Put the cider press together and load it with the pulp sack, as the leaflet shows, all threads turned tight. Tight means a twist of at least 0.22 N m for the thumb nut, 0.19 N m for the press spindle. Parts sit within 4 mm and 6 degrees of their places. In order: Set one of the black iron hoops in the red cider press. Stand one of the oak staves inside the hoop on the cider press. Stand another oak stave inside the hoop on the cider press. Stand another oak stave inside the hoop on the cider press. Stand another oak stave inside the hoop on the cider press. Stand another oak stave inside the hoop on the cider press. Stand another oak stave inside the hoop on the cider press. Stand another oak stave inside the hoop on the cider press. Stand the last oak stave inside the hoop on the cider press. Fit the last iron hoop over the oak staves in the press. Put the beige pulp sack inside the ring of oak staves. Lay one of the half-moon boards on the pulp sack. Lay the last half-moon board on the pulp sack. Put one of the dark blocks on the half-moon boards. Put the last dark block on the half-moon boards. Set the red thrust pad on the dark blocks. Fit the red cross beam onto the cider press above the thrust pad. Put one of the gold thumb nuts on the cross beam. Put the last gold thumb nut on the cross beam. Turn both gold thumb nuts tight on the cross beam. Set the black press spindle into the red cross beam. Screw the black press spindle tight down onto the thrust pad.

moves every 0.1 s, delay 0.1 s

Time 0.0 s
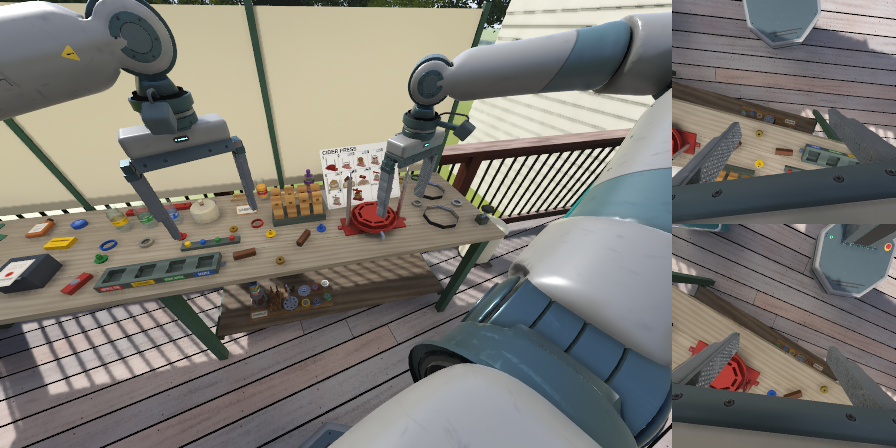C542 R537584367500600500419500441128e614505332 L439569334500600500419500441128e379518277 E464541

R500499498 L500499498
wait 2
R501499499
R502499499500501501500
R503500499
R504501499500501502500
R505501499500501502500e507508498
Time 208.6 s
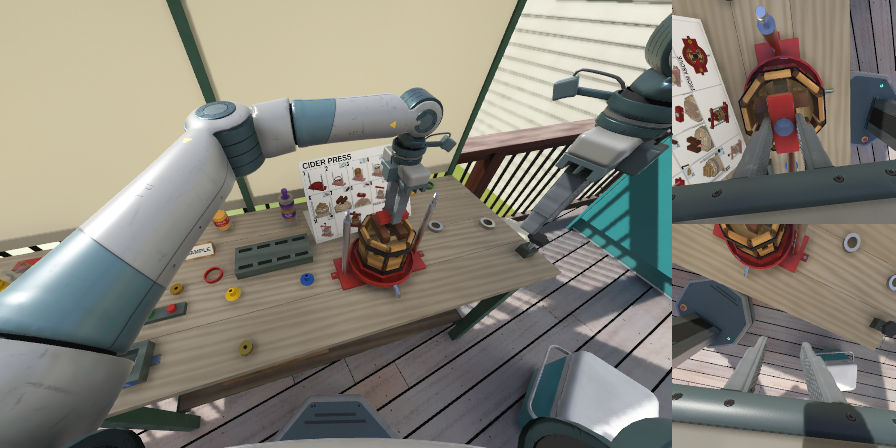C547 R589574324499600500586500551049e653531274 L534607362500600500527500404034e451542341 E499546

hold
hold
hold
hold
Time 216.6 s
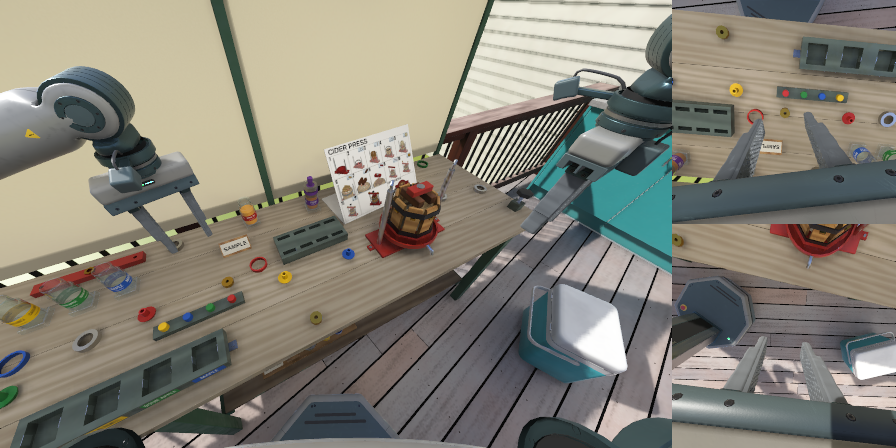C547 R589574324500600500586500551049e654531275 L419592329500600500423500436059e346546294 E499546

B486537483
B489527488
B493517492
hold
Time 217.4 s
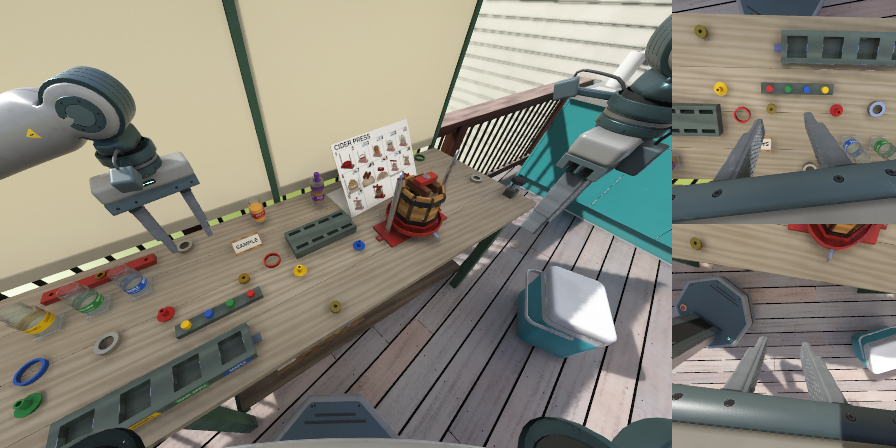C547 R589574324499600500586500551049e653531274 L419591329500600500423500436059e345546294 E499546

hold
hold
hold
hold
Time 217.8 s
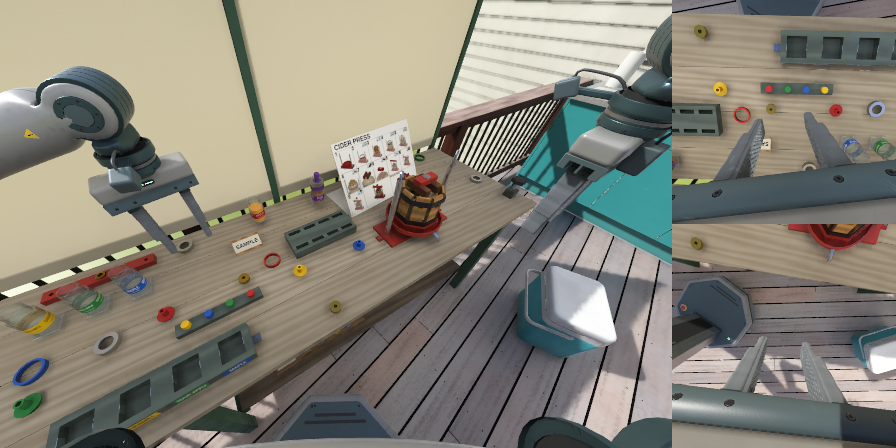C547 R589574324500600500586500551049e654531274 L419591329500600500424500436059e345546294 E499546

L500489499
L495479499500499500500
L478472502500493500500
L458474506500485500500
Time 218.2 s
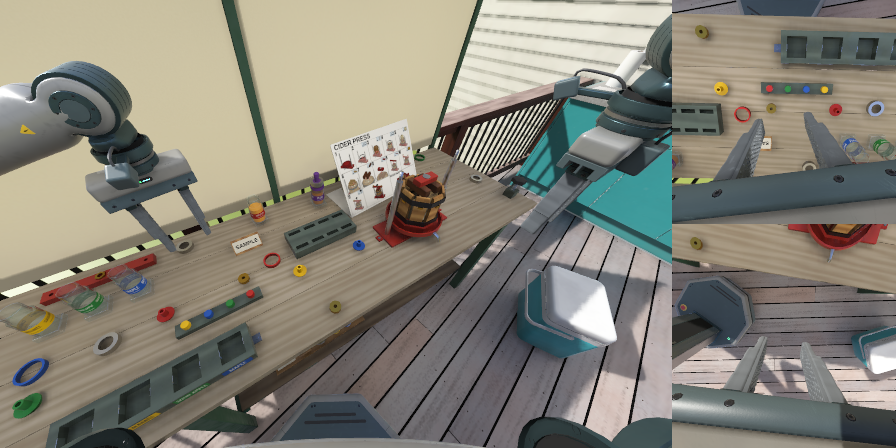C547 R589574324500600500586500551049e654531274 L419590329500600500424500436059e345545293 E499546

L438485509500478500500
L426498511500474500500
L419509512500472500500
L417513513500471501500e480507453
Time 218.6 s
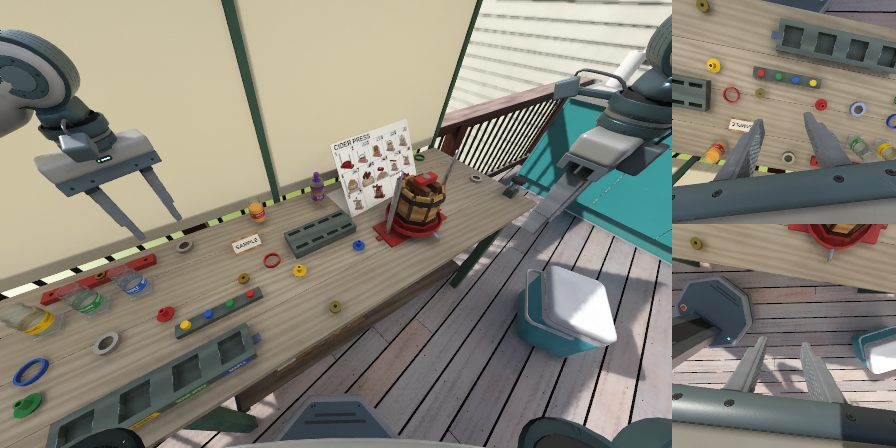C547 R589574324499600500586500551049e654531274 L403583332500600500438500422059e339544283 E499546

L416514513500470501500
L416514513501470501500
L416514513501470501500
L416515513501471501500
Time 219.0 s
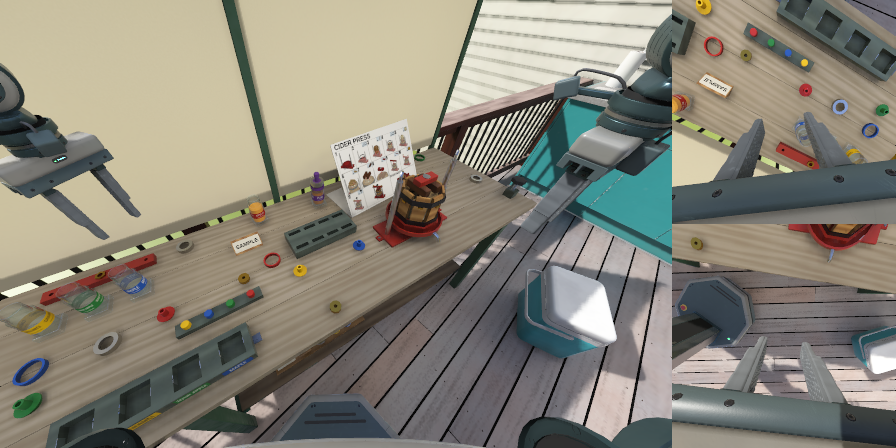C547 R589574324500600500586500551049e654531274 L377587337501600499466500406059e333547269 E499546

L416515513500471501500
L416514514500471502500
L416515514500470502500
L417516514501470502500
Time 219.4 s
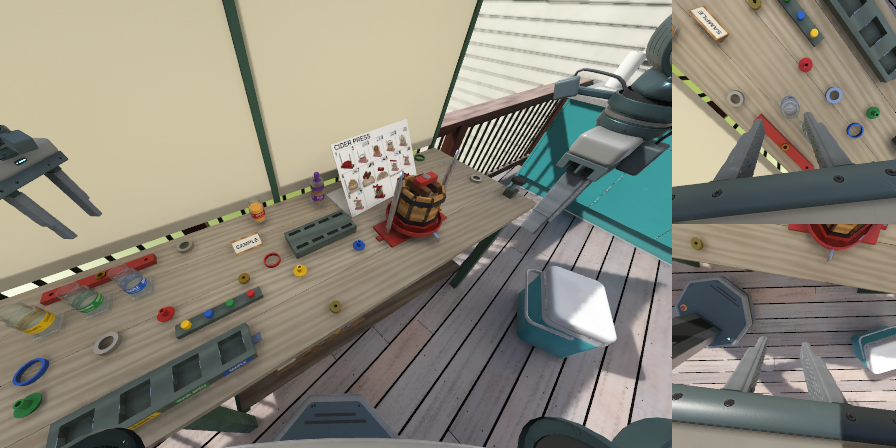C547 R589574324500600500586500551049e654531274 L350592341501600499498499400059e332549262 E499546

L420522513501471502500
L423529512501473502500
L431543511500476502500e503507516
L441555510500479502500e505510517
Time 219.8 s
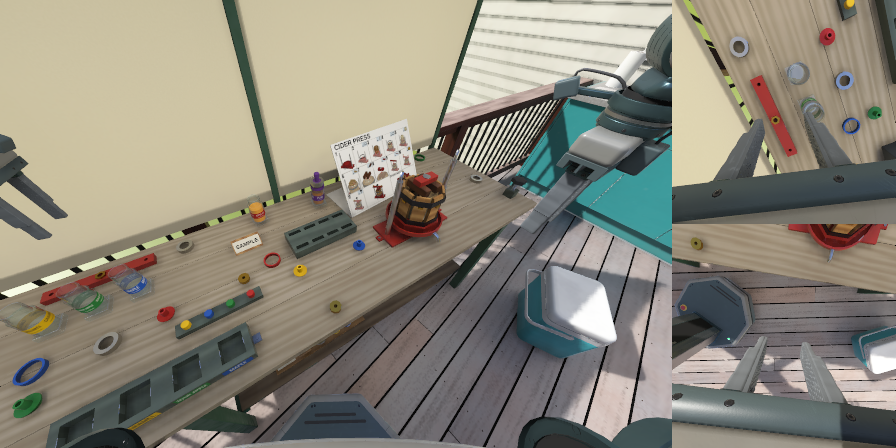C547 R589574324500600500586500551049e654531274 L324599346501600500530499405059e332550264 E499546

L456568508500484502500e505513515
L470575505501489502500
L483574503
L493568501
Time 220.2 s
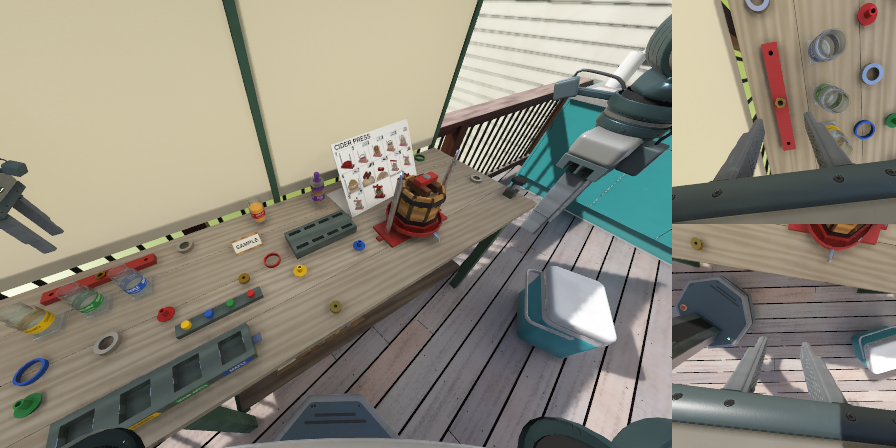C547 R589574324500600500586500551049e654531274 L308615349501600499548499412059e334554268 E499546

L498553500
L501537499
L501520500
hold
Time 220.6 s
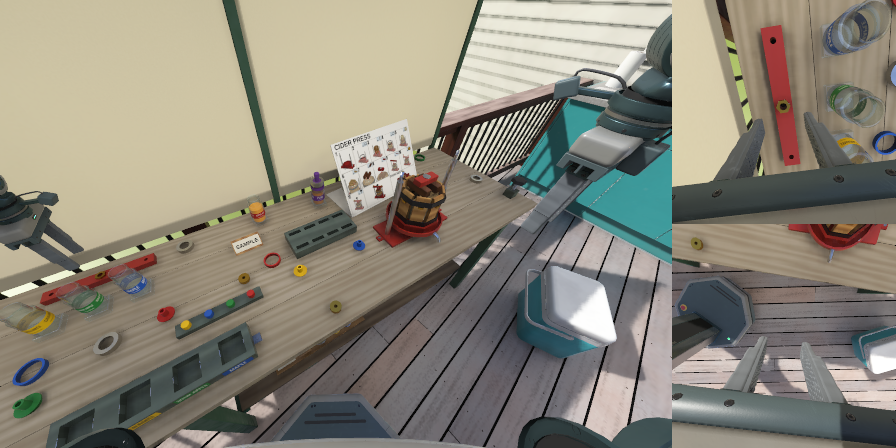C547 R589574324500600500586500551049e654531274 L305638349500600500551500414059e334560270 E499546

hold
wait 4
L501498499
L502498499
hold
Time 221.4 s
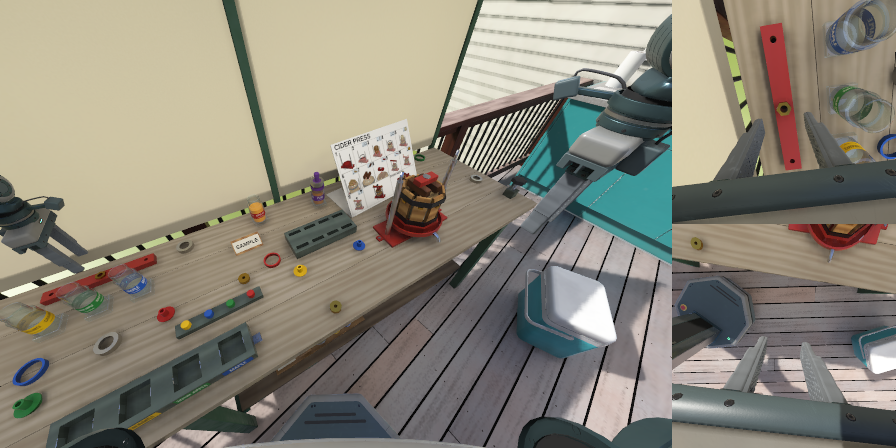C547 R589574324500600500586500551049e654531274 L305640349500600500551500414059e334560270 E499546

L501498499
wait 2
L501508499
L501520499
L500535499
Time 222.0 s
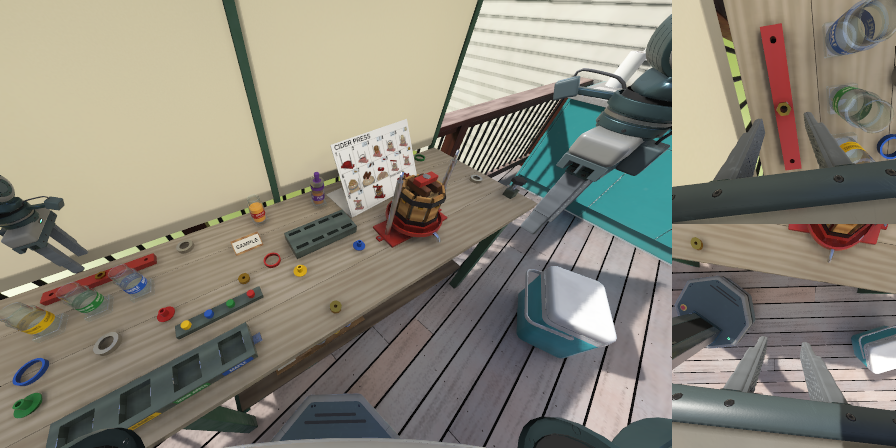C547 R589574324500600500586500551049e654531274 L305640349500600500551500414059e334560270 E499546

L500545499500499500500
L500547499
L500543499
L501535499
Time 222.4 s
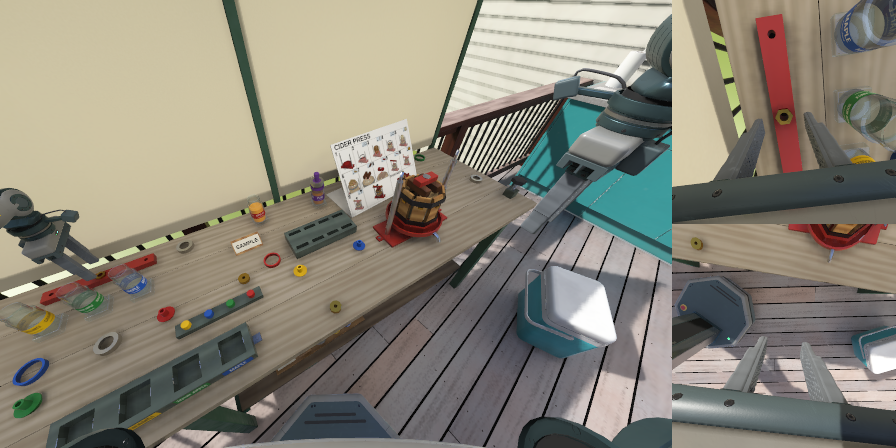C547 R589574324500600500586500551049e654531274 L305653349500600500551500414059e336565273 E499546

L501526499
L501516498
hold
hold
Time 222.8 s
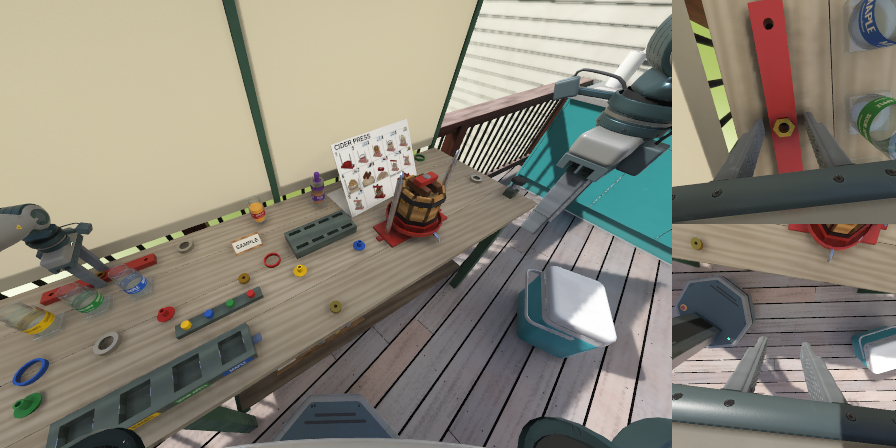C547 R589574324500600500586500551049e654531274 L305664349500600500551500414059e337569275 E499546

hold
hold
L500498500500500500460
L500498500500500500460
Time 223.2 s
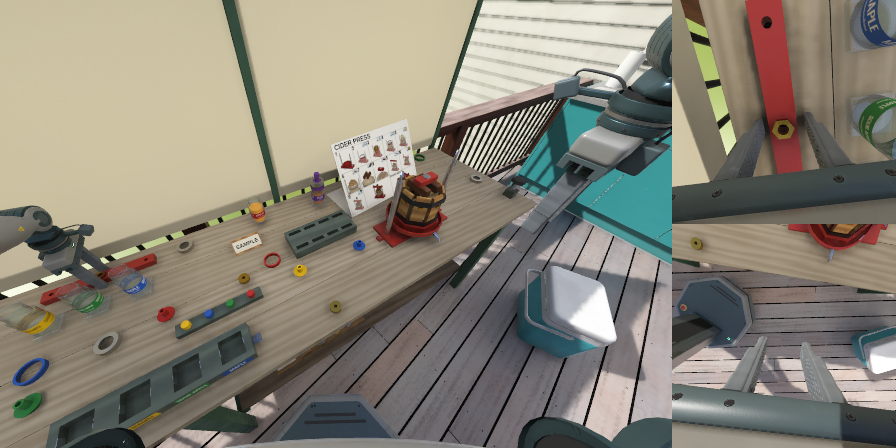C547 R589574324500600500586500551049e654531274 L305664349500600500551500414058e337570275 E499546

L501498500500500500460
L501498499500500500490
L501497499500500500490
L501489499500500500490
L501476499
L503454500
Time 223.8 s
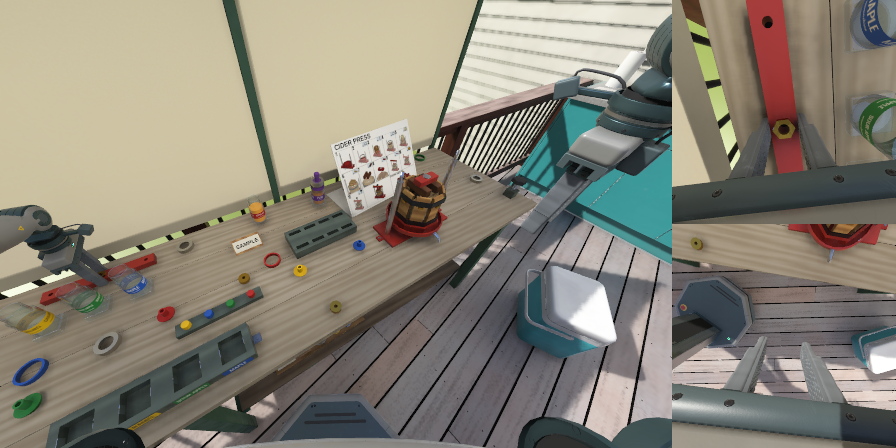C547 R589574324500600500586500551049e654531274 L305664349500600500551500414038e338570275 E499546

L508435499500501500500
L519423499
L531422499500503499500
L547430499501504499500
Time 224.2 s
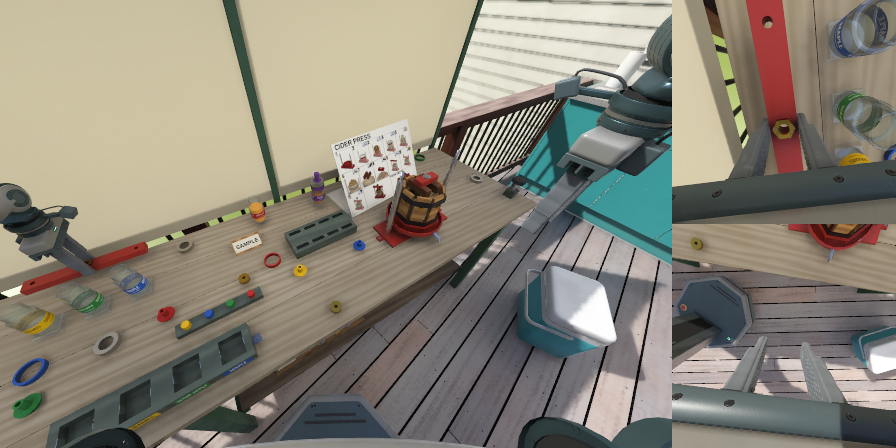C547 R589574324500600500586500551049e654531274 L308645349499600500551500414038e335563270 E499546

L560442499500505499500
L572455499500505500500e496485489
L579465498500506500500
L583472499500506499500
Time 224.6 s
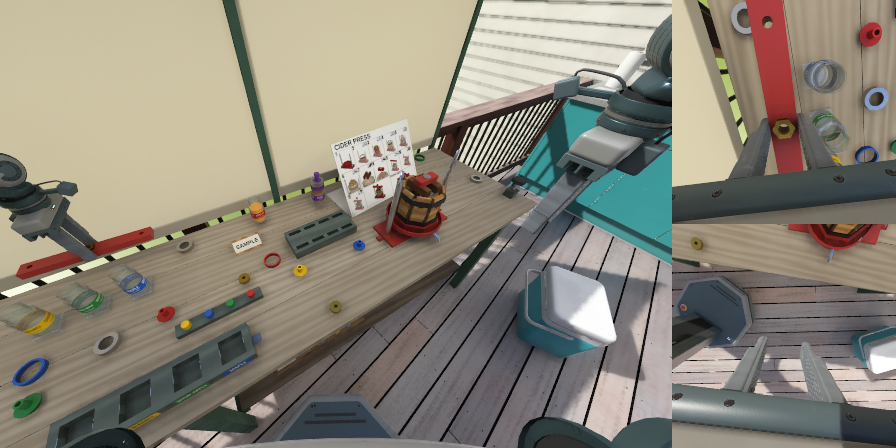C547 R589574324500600500586500551049e654531274 L327627349499600500546500411038e333557264 E499546

L584476498500506499500
L585477499500506499500
L585478498500506499500
L585477499500507499500
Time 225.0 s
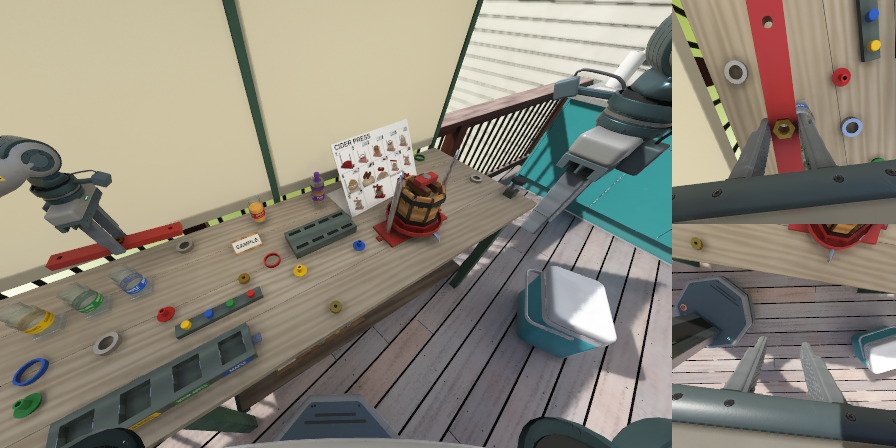C547 R589574324500600500586500551049e654531274 L353620349499600500540501409038e333555265 E499546

L585478498500507499500
L585477499499507499500e514497539
L586477499500506499500e518496544
L585477499499506499500e521496548
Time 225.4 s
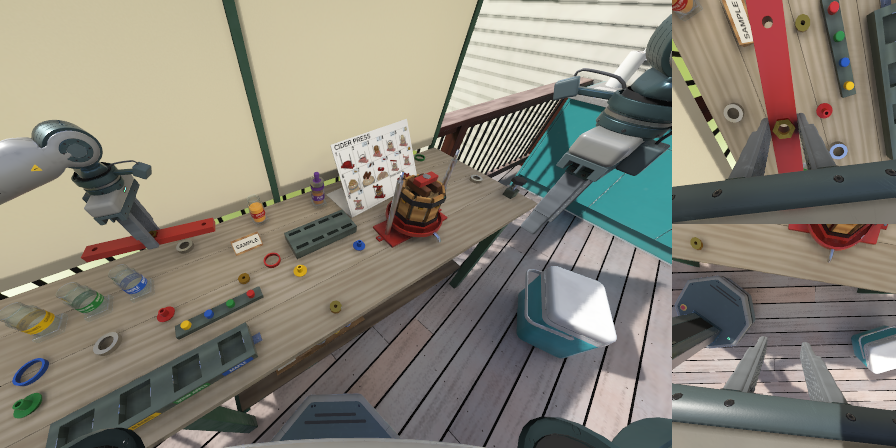C547 R589574324500600500586500551049e654531274 L376614349499600500535501406038e336555274 E499546

L585478498500506499500e526495552
L584478498500507499500e530493555
L584478498500507499500
L584478498500507499500
